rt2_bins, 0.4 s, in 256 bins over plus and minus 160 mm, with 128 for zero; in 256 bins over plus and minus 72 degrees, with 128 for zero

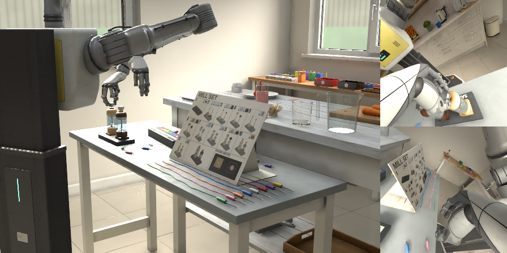R 367 -181 262, 0 0 -100, -79 -62 0, 38, tips 14 23 134, 25 78 135, 7 78 135, -11 43 71. L 529 84 174, 0 0 -100, 96 -28 0, 20, tips 15 -31 134, 26 -68 135, 7 -69 135, -11 -47 60. Base. Camera -1281 -1116 529, 89 39 -22, 40 -92 0

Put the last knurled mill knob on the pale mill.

0 128 128 128 128 128 128 161 128 128 128 128 128 128 128 128 128 128 128 128 128 128 128 128 128 128 206 129 138 130 129 122 129 128 124 129 128 128 128 128 128 128
